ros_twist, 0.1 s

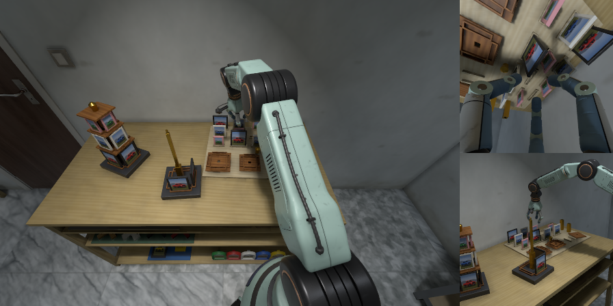R 633 -292 194, 9 -24 -97, 80 -55 22, 45, tips 0 -35 147, 25 15 147, -24 14 147. Base. Head -34 47. Camera 35 166 764, 56 -38 -74, -56 -83 0

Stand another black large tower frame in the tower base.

twist: {linear: {x: -0.005, y: 0.001, z: -0.133}, angular: {x: 0.00, y: 0.00, z: 0.00}}
gripper: {position: 0.035}
thumb: {thumb_x: 0.000, thumb_y: -0.016, thumb_z: 0.000}
index: {index_x: -0.038, index_y: -0.016, index_z: 0.001}
middle: {middle_x: 0.015, middle_y: -0.005, middle_z: 0.000}
cmd_vel: {linear: {x: 0.000, y: 0.000}, angular: {z: 0.00}}
head: {pan: 0.00, tilt: 0.00}
